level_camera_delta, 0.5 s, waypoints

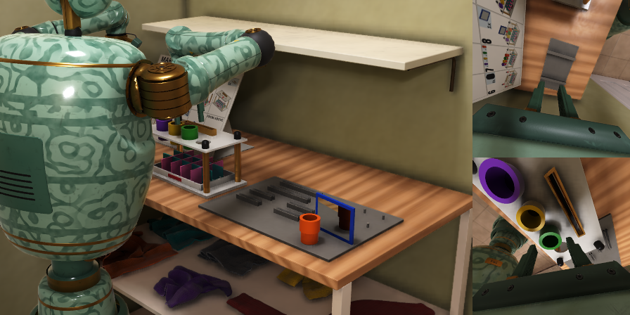R -135 495 1754, 10 97 -23, 92 0 39, 58. L -377 458 2060, 0 100 -1, -73 -1 -68, 27. Base. Camera 685, 0 33 94, 100 1 0

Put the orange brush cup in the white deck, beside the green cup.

R601509367508500505506 L501500500 B500500500
